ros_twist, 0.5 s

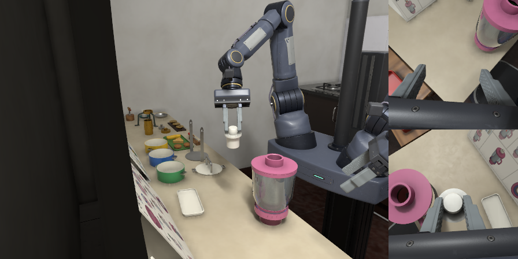R 461 -61 298, 31 44 -85, 80 -60 -3, 29. L 403 281 256, 32 -56 -76, -87 -50 0, 80. Base. Camera 1001 601 572, -49 -81 -31, -85 52 -3

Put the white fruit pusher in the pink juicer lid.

right_twist: {linear: {x: -0.119, y: 0.158, z: -0.003}, angular: {x: 0.15, y: -0.12, z: 0.60}}
right_gripper: {position: 0.023}
left_twist: {linear: {x: 0.000, y: 0.001, z: 0.000}, angular: {x: 0.00, y: 0.00, z: 0.00}}
left_gripper: {position: 0.080}
cmd_vel: {linear: {x: 0.000, y: 0.000}, angular: {z: 0.000}}
